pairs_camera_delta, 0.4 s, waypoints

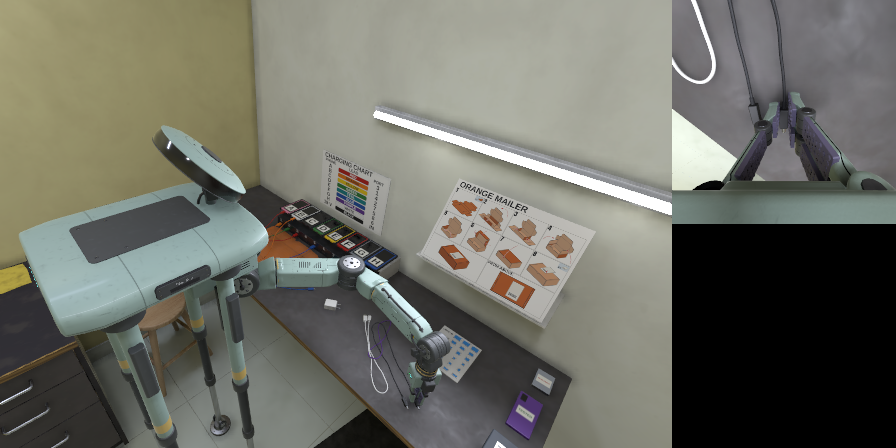R 253 547 1088, -7 84 54, 98 -3 19, 10. Base. Camera 1808, 8 -83 -55

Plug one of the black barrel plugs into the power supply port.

position x=-5 y=-55 z=-9 rotation rx=+0.1 ry=-0.8 rz=-0.6 grip=-10
